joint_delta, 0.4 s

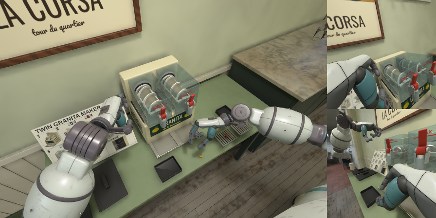R joints 27 69 -17 117 119 -44 -22, 526 -243 151, -23 63 -74, 80 56 22, 12, tips 21 35 153, 24 81 155, 8 54 93. L joints 71 34 -35 127 39 -74 50, 688 3 362, 22 -46 -86, -91 22 -35, 28, tips 24 -24 133, 25 -92 135, 8 -54 92. Torso joints 434. Base. Camera 255 80 869, 58 -31 -75, -50 -86 -2

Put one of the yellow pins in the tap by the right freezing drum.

R419469538417607481490499t500499499i500500500m500500500 L565438466468450468521501t500500500i500500500m500500500 B500500500
